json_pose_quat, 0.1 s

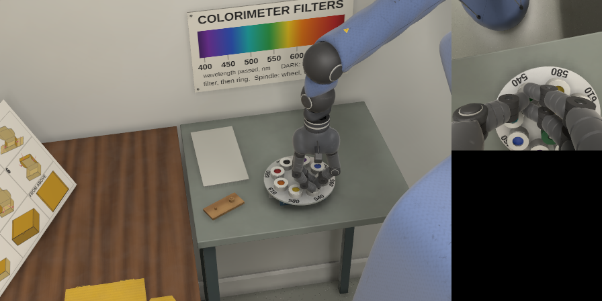R 577 -49 80, 1 0 -100, 56 83 0, 0, tips 0 -8 175, 15 5 177, -15 5 177. Camera -438 681 1226, 69 -33 -64, -47 -88 -5
{"arm": {"position": [0.577, -0.049, 0.080], "rotation": [0.003, 0.293, 0.956, -0.001], "gripper": 0.000, "thumb": [0.000, -0.008, 0.175], "index": [0.015, 0.005, 0.177], "middle": [-0.015, 0.005, 0.177]}}

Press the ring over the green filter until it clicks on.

{"arm": {"position": [0.577, -0.050, 0.064], "rotation": [0.001, 0.294, 0.956, 0.000], "thumb": [0.000, -0.002, 0.173], "index": [0.015, 0.001, 0.176], "middle": [-0.015, 0.000, 0.176]}}
